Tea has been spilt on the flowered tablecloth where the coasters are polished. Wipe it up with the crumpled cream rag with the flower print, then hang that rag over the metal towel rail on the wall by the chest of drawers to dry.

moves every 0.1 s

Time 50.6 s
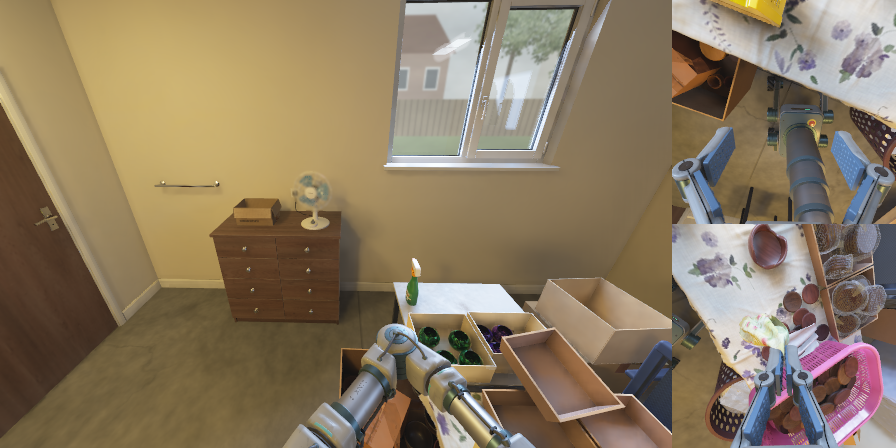C525 R599633201542591499586460467002e583603124 L569672272500600500530500405096e532630343 E572525

R510449521497485492500e494467516 L497498484
R509449521497485492500e496473518 L497498490
R508449521497484493500e494473517
R509449522497484492500e491472515
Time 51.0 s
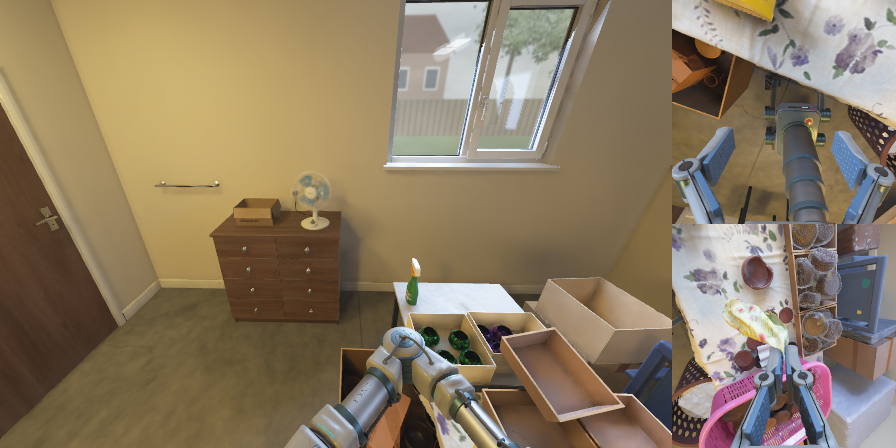C525 R604612210550586505586450489002e580589131 L568671269500600500530500405096e535630340 E572525

R509449522497485492500e493477516
R509450521497485492500e496482519
R509450521497484492500e497485519
R508452520497485492500e497486519
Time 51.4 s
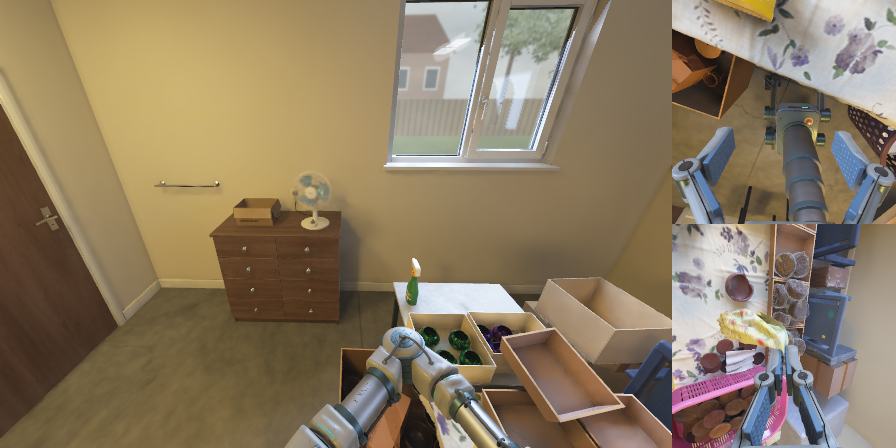C525 R608590219557581514580441512002e577580139 L568671269500600499530500405096e535630340 E572525

R507457518498487493500e497488518
R505466514499490494500
R503477509499493495500
R502488504
